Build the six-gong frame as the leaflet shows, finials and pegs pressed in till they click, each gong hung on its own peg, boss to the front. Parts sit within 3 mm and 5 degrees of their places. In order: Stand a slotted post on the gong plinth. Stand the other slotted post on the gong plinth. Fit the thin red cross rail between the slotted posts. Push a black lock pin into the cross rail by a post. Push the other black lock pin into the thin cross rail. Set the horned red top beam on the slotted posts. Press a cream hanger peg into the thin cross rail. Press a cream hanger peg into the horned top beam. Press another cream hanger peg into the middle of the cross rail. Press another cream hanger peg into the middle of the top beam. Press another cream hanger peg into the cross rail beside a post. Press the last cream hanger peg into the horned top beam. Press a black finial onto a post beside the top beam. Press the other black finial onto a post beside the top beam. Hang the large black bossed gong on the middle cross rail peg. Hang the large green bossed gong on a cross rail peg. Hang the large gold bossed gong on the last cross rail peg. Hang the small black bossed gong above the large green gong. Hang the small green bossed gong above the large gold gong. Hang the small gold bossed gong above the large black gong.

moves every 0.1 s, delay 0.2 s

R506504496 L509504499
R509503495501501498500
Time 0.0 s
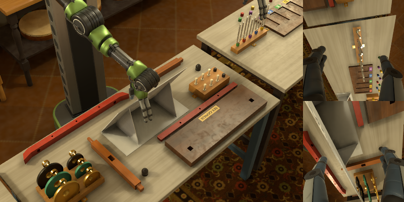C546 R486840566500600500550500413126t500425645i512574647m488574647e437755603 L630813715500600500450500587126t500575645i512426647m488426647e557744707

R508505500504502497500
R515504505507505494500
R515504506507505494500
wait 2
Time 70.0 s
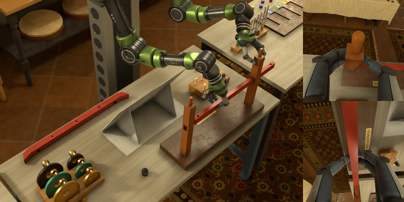C546 R572839572513598513431499572011t500486644i512514646m488515646e478804618 L619815618551564443426499433029t500524643i512478645m488478645e535810706

R493500495
R493500495
R492501495
R493501495
R494500496
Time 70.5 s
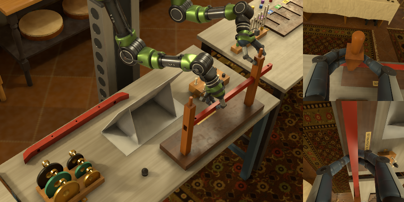C546 R569839569513598513431499572011t500486644i512514646m488515646e477804617 L619815618551564443426499433029t500524643i512478645m488478645e535810706

hold
hold
hold
R499500500
hold
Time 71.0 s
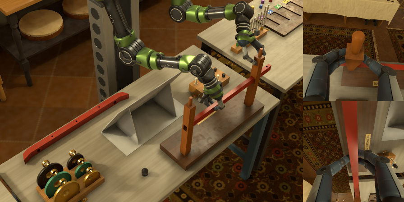C546 R567839568513598513431499572011t500486644i512514646m488515646e476804617 L619815618551564443426500433029t500524643i512478645m488478645e535810706

hold
hold
hold
R500499500
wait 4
Rt500512495i500491496m500490496
Rt500501500i500499500m500499500
Rt500498500i500501500m500501500
Rt500497500i500502500m500502500
Rt500497500i500503500m500503500
Rt500497500i500503500m500503500
Rt500498500
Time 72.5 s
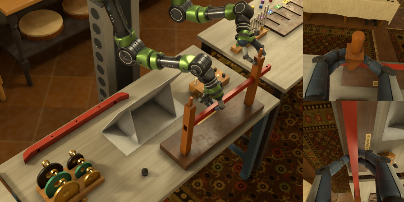C546 R567839568513598513431499572017t500483644i512517647m488517646e476804617 L619815618551564443426500433029t500524643i512478645m488478645e535810706

Ri500502500
Rt500498501i500502500m500501500
Rt500497501m500501500
R502501504m500501500
R507501509500501500500i500501500m500501500
R516501516t500499500
R524501523t500499500
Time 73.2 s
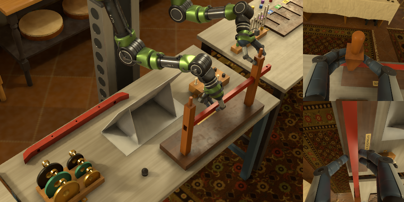C546 R568839568513598513431499572025t500479645i512521647m488521647e476804617 L619815618551564443426500433029t500524643i512478645m488478645e535810706

R530502528499501500500
R533502531
R531502529499502500500 Lt500485496i500515495m500515495
R526501525
R519501519
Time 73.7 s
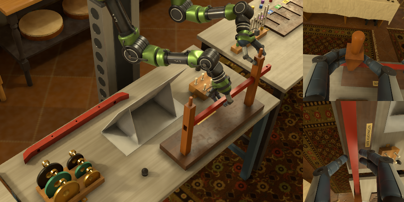C546 R578839577513598512432499573026t500478645i512521647m488521647e481803619 L619815618551564443426500433029t500524643i512478645m488478645e535810706

hold
L499501500
hold
Rt500504500i500494500m500495500
hold
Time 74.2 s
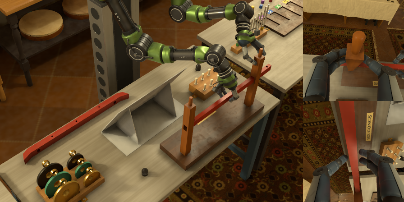C546 R584840583512599512433500574026t500478645i512521647m488521647e485801620 L620815618551564443426499433029t500524644i512479645m488479645e535810706

Rt500504500m500495500
Rt500504500i500494500m500495500
R499500500t500504500i500494500m500495500
Rt500504501i500499500m500495500
Rt500502499i500497498m500498499
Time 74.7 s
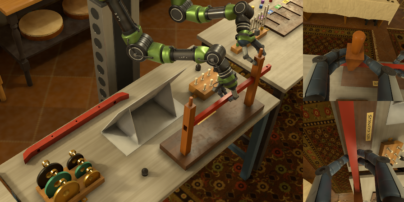C546 R584840583513598512433500574017t500482645i512516647m488516647e485801620 L620815618551564443426499433029t500524644i512479645m488479645e535810706

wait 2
Ri500497499
hold
R499499500
R498499499
R495498496
R490498492
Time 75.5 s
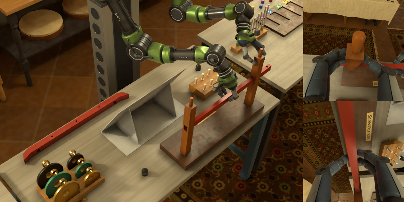C546 R584839583513598512433500574015t500483645i512515647m488515647e485801620 L620815618551564443426499433029t500524644i512479645m488479645e535810706

R486499488
R482499485
R480500484
R479499483
R480499483
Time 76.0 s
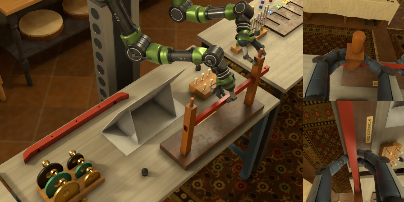C546 R581839580513598512433500574015t500483645i512515647m488515647e483802620 L620815618551564443426499433029t500524644i512479645m488479645e535810706

R482499485
R487499489
R491499493
hold
hold
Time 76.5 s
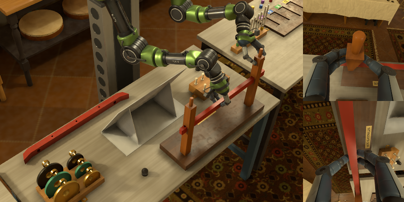C546 R574839574513598512433500574015t500483645i512515647m488515647e479803619 L620815618551564443426499433029t500524644i512479645m488479645e535810706

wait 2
R499499500
R499498500
R499497499
R498498499
hold
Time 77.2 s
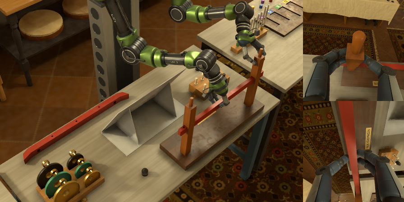C546 R573838573513598512433500574015t500482645i512515647m488515647e479803618 L620815618551564443426499433029t500524644i512479645m488479645e535810706

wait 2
Rt500501500i500499500 Lt500488497i500511497m500511497
Rm500499500 Lt500496499i500504499m500504499
Rt500499500i500501500m500501500 Lt500501500i500499500m500499500
Rt500498500i500502500m500502500 Lt500502500i500498500m500498500
Rt500496500i500504500m500504500 Lt500503500i500497500m500497500
Rt500495500i500505500m500505500 Lt500504500i500496500m500496500
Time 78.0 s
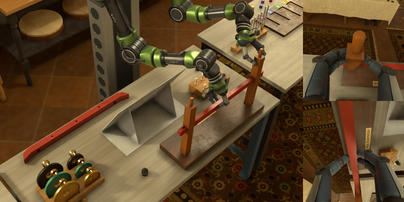C546 R572838572513598512433500574016t500482645i512515647m488516647e479803618 L620815618551564443426499433031t500526644i512478646m488478646e535810706

Ri500506500m500506500 Lt500508500i500491500m500491500
Lt500506501i500491501m500491501
hold
Rt500499500 Lt500502501
R499500500 L498500501
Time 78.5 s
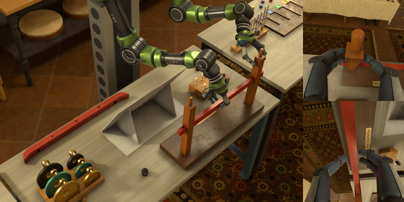C546 R572838572513598512433500574028t500477645i512522647m488522647e479803618 L620816618551564443426499433046t500533644i512470646m488470646e535810706

R498494499 L495495505i500499500m500499500
R497486498i500500499 L491490510
R496474497 L485483516
R495466496 L480478522501500500500t500496500i500504500m500504500
R499464492498499500500 L475477530503497505500t500488500i500512500m500512500
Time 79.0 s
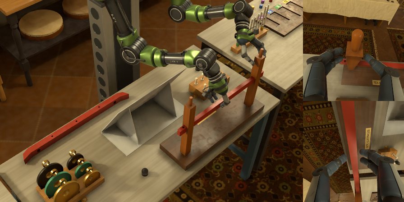C546 R572835572513598512433500574030t500476645i512523647m488523647e479803618 L618814620551564443426499433051t500535645i512467647m488466647e535810707

R504467488496499501500 L472482538506493511500t500495499i500504499m500504499
R505477489496499501500 L473501546509488520500t500498500i500502500m500502500
R504487493 L477523551512483528500t500498500i500501500m500502500
L483544551515480533500t500490498i500507499m500508499
L487557550516479534500t500498500i500503500m500503500
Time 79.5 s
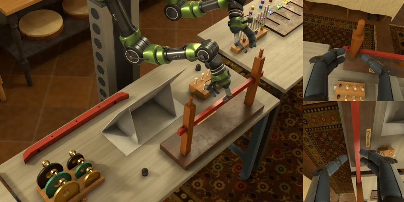C546 R573823568512599509432502573030t500476645i512523646m488523647e483801615 L609808633547574451432495427039t500528645i512472646m488472646e529811710

L490565547516479534500t500499500i500501500
L492570544516479534500t500493498i500506499m500506499
L493573541516480533500t500499501i500502501m500501501
L494574537515481531500t500495499i500504499m500504499
L493573531513483528500t500504502i500499501m500499501
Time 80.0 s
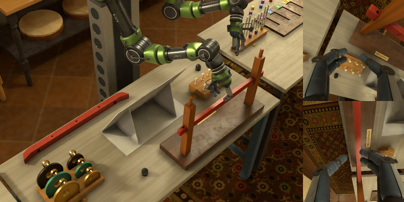C546 R573822568512599508432502573030t500476645i512523646m488523647e484801615 L603832653516596478460486409025t500521644i512478646m488479646e526811712

L492570525511485523500m500499500
L491561517509489518500t500503501
L491551510507492513500
L493538505
L494527502502497503500
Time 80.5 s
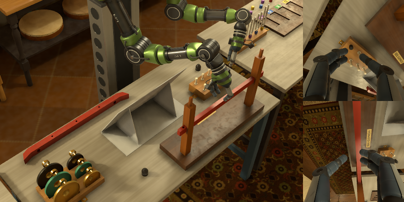C546 R573822568512599508432502573030t500476645i512523646m488523647e484801615 L600859663485599493484491402028t500523646i512478647m488478646e529811712

L496517501
L497510500
L498505500500500500500
hold
hold
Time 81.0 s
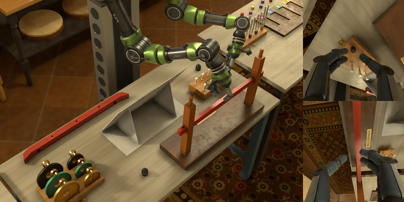C546 R573822568512599508432502573030t500476645i512523646m488523647e484801615 L598868664480598495488493401028t500523646i512478647m488478646e529811712

hold
L498505500
L497510500
L496517499
L495523499
L495526499
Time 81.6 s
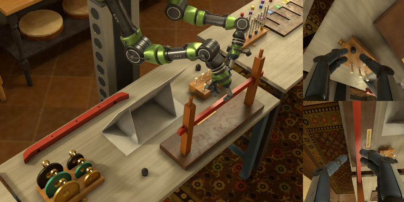C546 R573822568512599508432502573030t500476645i512523646m488523647e484801615 L598870664480598495488493401028t500523646i512478647m488478646e529811712

L494526499t500496500i500504500m500504500
L496519499500500500500t500489500i500511500m500511500
Lt500496499i500503499m500502499
Lt500498500i500503500m500502500
L499502500t500499500i500501500m500501500
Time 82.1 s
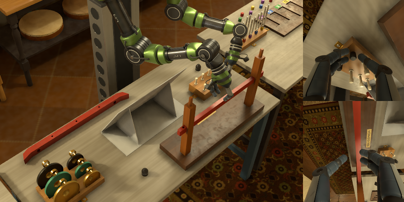C546 R573822568512599508432502573030t500476645i512523646m488523647e484801615 L597878664480598496488493401021t500520646i512481647m488481647e529811712

Lt500493498i500505499m500505499
Lt500488496i500509497m500509497
Li500509497m500509497
L499500500i500506498
L499495500m500510497
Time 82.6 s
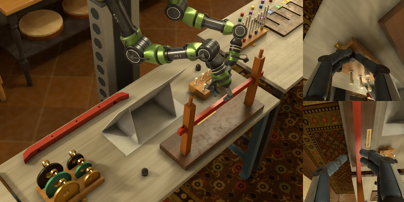C546 R573822568512599508432502573030t500476645i512523646m488523647e484801615 L596879664480598496488493401008t500513644i512490645m488484646e529811711

L499489501i500502499m500511496
L499481500t500492497m500512496
L499475500
L499471500i500501500
L499468500m500513496
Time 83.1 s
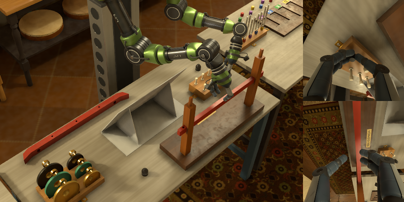C546 R573822568512599508432502573030t500476645i512523646m488523647e484801615 L596876664480598496488493401006t500512644i512494643m488484646e529811712

L501463499500498500500t500492497i500501500
L504458496500497500500
L512450490500494500500
L520443483500491500500i500501500m500514495
L529440475500489500500
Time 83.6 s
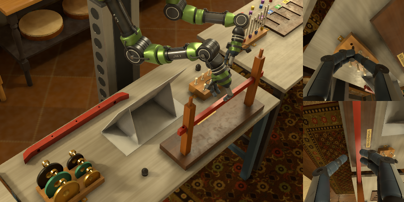C546 R573822568512599508432502573030t500476645i512523646m488523647e484801615 L597861663480598495490493401005t500511644i512495643m488484647e528811712

L535439469500487500500
L540441464500486500500
L543443462500485500500
L544445459500485500500m500515494
L544447457500484500500
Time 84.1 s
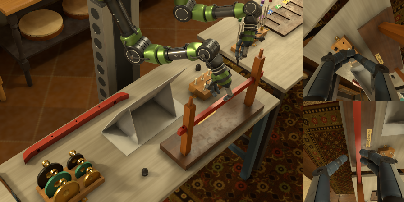C546 R573822568512599508432502573030t500476645i512523646m488523647e484801615 L610838652481598492505493400004t500511644i512496643m488484647e540809707

L543451454500484500500
L539456451500483499500
L526470450500485499500
L513484452499487499500
L501499463499490499500
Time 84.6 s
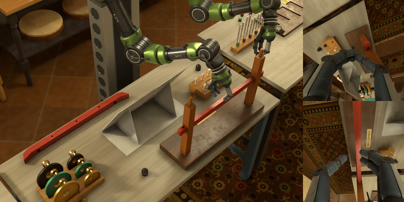C546 R573822568512599508432502573030t500476645i512523646m488523647e484801615 L627819635483598489527494404004t500511644i512496643m488484647e560802695

L494507475
L493509487
L494508494
hold
hold
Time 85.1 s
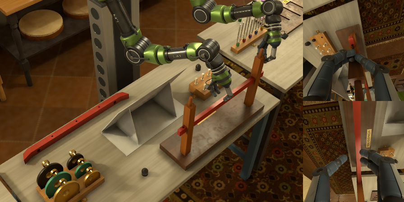C546 R573822568512599508432502573030t500476645i512523646m488523647e484801615 L628818623485598487537493407004t500511644i512496643m488484647e563799689

hold
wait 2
L499501500502500501500
L500503499505500503500
L501504498507500504500t500493498m500516494
L501505497507500504500
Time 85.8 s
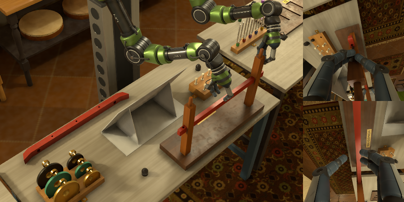C546 R573822568512599508432502573030t500476645i512523646m488523647e484801615 L628819622485598487537493407004t500511644i512496643m488484647e562799689

L500507498
L499509499
L498510500
L498509501
L498508501
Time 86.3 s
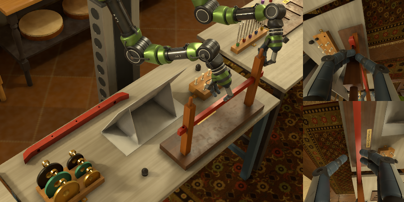C546 R573822568512599508432502573030t500476645i512523646m488523647e484801615 L629821621480598494537502407005t500512645i512496643m488485647e565797686

L499507500
L499505500
hold
hold
hold
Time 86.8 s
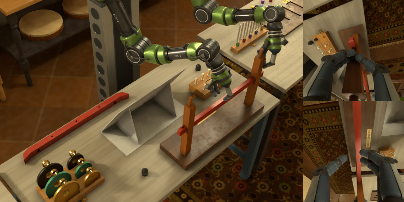C546 R573822568512599508432502573030t500476645i512523646m488523647e484801615 L628824622480598495537502407005t500512645i512496643m488485647e564798687

hold
L499505500
L499510500
L499516501
L499518501
L499518501
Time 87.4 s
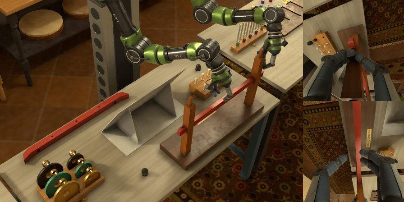C546 R573822568512599508432502573030t500476645i512523646m488523647e484801615 L628826621480598494537502407005t500512645i512496643m488485647e564798687

L499516500
L499513500
L499510500
hold
hold
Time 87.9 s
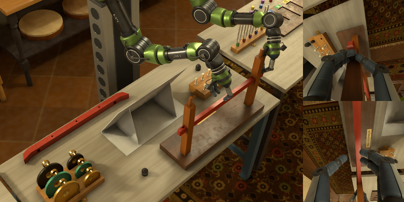C546 R573822568512599508432502573030t500476645i512523646m488523647e484801615 L628832621480598494537502407005t500512645i512496643m488485647e563799688

hold
Lt500494498m500511495
Lt500498500m500504499
Lt500501500i500499500m500499500
Lt500502500i500498500m500498500
Lt500504500i500496501m500497500
Lt500505500i500495501m500496500
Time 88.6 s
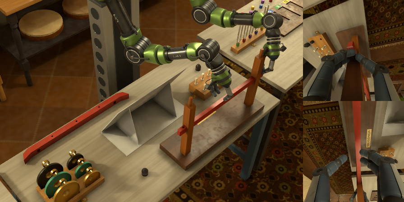C546 R573822568512599508432502573030t500476645i512523646m488523647e484801615 L628833621480598494537502407005t500513645i512496643m488484647e562799688

Lt500508500i500488502m500493500
Li500487502m500495499
Lt500505500i500489502m500498499
Li500493502m500501500
R499501502t500501500m500499499 L499499501i500496501
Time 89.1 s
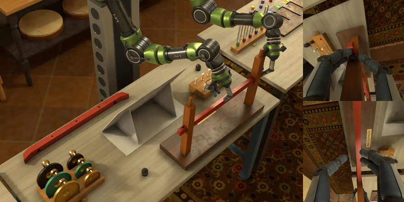C546 R573822568512599508432502573030t500476645i512523646m488523647e484801615 L628833621480598495537502407022t500521645i512486645m488477647e562799688

R500505513500499498500t500502499i500499500m500497499 L500494501
R501509528500497495500t500501500i500501500m500499500 L501486501
R502513548500494489500i500499500 L504476502
R502517564500490483500 L506469503501499501500
R502519574500488479500 L512463509502499502500
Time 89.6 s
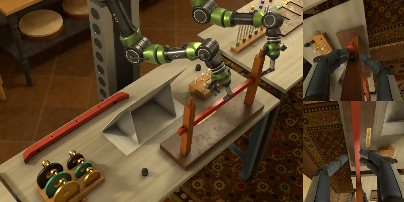C546 R573823570513599508432503573028t500477645i512523646m488522646e482802617 L629832622480598495537502407028t500523645i512479646m488478647e563799688

R502522578500487477500 L519461517503497504500
R501525578500487478500 L530467530505496506500
R501528578500488480500 L537474540507495507500
R499531576500490483500 L538481542507495507500
R498534576500492487500 L532485536506496506500
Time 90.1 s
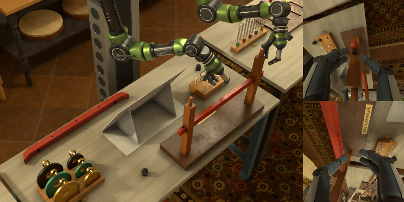C546 R575829595534594511425520563028t500477645i512522646m488522647e463809629 L633820625478598496539505408028t500523645i512478646m488478647e570794686

R497537574 L521490524
R496539574501497498500
R496539573501501504500
R498539573500504510500
R502537573500507515500
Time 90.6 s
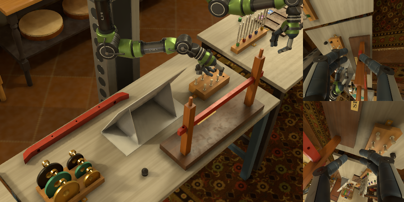C546 R575843628549586515423534554028t500477645i512522646m488522647e448811635 L646813639470595502543515411028t500523645i512478646m488478647e581787687

R507534573500509519500
R511530570500510520500
R514526565500509520500
R514522554500507516500
R512519541500505512500
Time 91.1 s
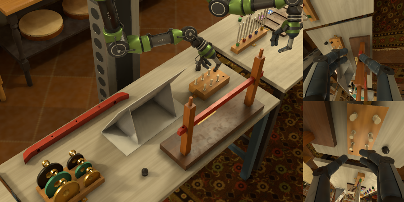C546 R576858656533594512423519561028t500477645i512522646m488522647e460810639 L646812639470595502543515411028t500523645i512478646m488478647e581787687

R508517526500503507500
R505516514
R502512506 L498500500
hold
R500504501
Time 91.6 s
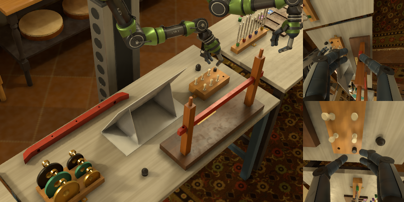C546 R580865671519598509425508566028t500477645i512522646m488522647e477805647 L646812639470595502543515411028t500523645i512478646m488478647e581787687

R500502501500500500500
hold
hold
hold
R499504500
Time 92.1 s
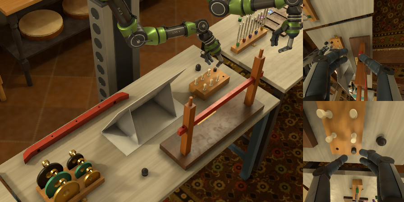C546 R581868672518598509425507566028t500477645i512522646m488522647e478804648 L646812639470595502543515411028t500523645i512478646m488478647e581787687

R500507500
R501513501
R502516501
R502519502
R502520502
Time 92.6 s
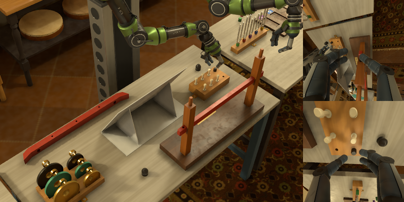C546 R581870673518598510425507566028t500477645i512522646m488522647e478804648 L646812639470595502543515411028t500523645i512478646m488478647e581787687

R502521502
R502520502
R501515502
R500509501
hold
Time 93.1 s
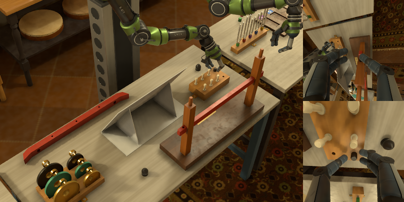C546 R583877673518598509425507566028t500477645i512522646m488522647e481803649 L646812639470595502543515411028t500523645i512478646m488478647e581787687

Rt500504500i500497501m500495500
Rt500511500i500489501m500489500
Rt500503499i500498500m500497499
Rt500508497i500493498m500493498
Rt500513495i500490496m500490496
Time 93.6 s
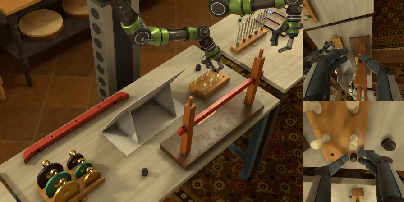C546 R583879674518598510425507566017t500483646i512518647m488516647e482802650 L646812639470595502543515411028t500523645i512478646m488478647e581787687

R499501500500500500500i500489497m500489497
R499500500t500508498i500494499m500491498
Rt500502500i500501501m500492498
Rt500503499i500502501m500491497
Rt500501500i500504501m500493498
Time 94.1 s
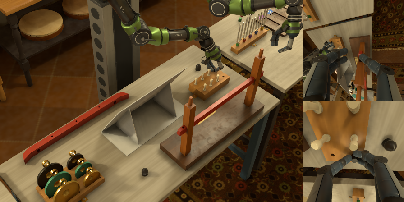C546 R583879673517598510425507566007t500488644i512507644m488515647e482802650 L646813639470595502543515411028t500523645i512478646m488478647e581787687

Rt500502499m500494498
hold
Rt500504499i500500501
R499500500
R499495500
R499489500
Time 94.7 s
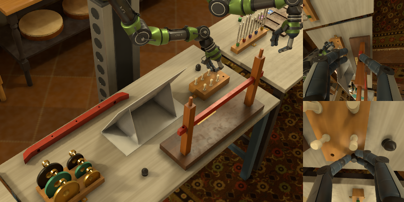C546 R583879673517598510425507566010t500486645i512511645m488515647e482802650 L646813639470595502543515411028t500523645i512478646m488478647e581787687

R499480500
R499474500
R499470500501501500500
R498469499503504499500
R495470496510514496500
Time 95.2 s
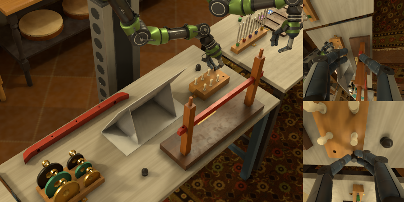C546 R583875673518598510425507566009t500486645i512511646m488515647e481803649 L646813639470595502543515411028t500523645i512478646m488478647e581787687

R490472491518526492500
R484473484525536488500
R479471478528543486500t500505498i500499499m500493498
R476469473529547484500t500506497i500498498m500492497
R474467471529549483500t500508497i500497498m500491497
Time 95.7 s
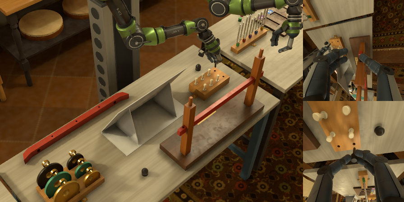C546 R581862672527594520442500581009t500486645i512511646m488515647e474806645 L646813639470595502543515411028t500523645i512478646m488478647e581787687

R474465468528549481500t500508497i500497499m500489496
R474463467528549480500t500509497i500497499m500488496
R475462465528549478500i500497499m500487495
R475461464528549478500
R474460462527549477500t500509497m500486495
